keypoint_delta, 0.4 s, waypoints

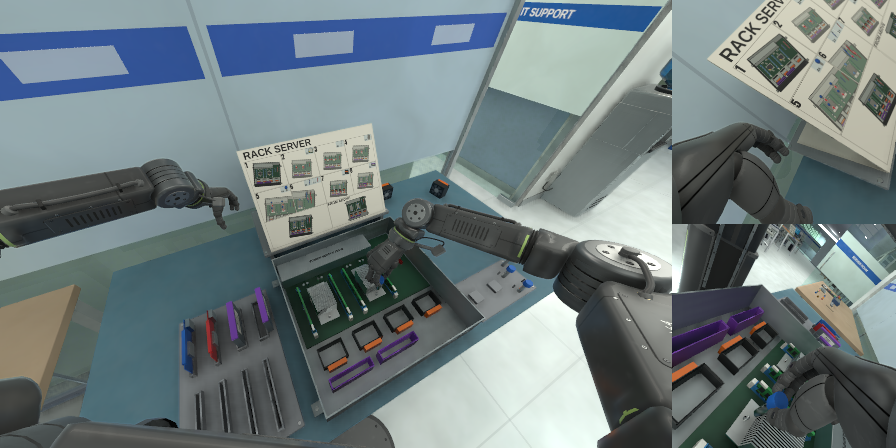R 119 529 307, 1 100 -2, -86 -1 -52, 14, tips 12 26 105, 20 52 106, 5 53 105, -9 36 47, -18 35 43. L -289 422 436, 0 100 0, -8 0 -100, 58, tips 13 -4 105, 20 -75 105, 6 -74 105, -8 -34 56, -18 -33 50. Base. Camera 638, 0 72 69, 100 0 0

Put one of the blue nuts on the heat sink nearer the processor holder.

R500520499488500494511500508t502510497i499493498m500496499r500500500l500500500 L500500500500500495500500504t500500500i500500500m500500500r500500500l500500500 B500500500
